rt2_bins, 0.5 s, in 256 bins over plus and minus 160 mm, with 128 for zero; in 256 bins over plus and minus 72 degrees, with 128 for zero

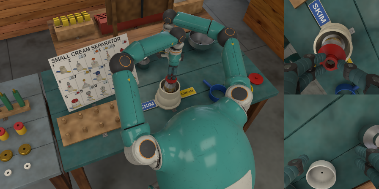R 610 -235 124, 0 0 -100, 63 77 -1, 80, tips 0 -49 145, 12 48 146, -12 48 147. L 397 -125 193, -7 3 -100, 76 -64 -8, 16, tips 0 17 145, 12 -17 146, -12 -16 146. Base. Camera -264 448 1174, 51 -31 -80, -50 -87 2

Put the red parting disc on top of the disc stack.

0 128 128 128 128 128 128 93 128 128 128 128 128 128 128 128 128 128 129 101 128 128 128 252 128 128 128 128 128 128 128 128 128 128 128 128
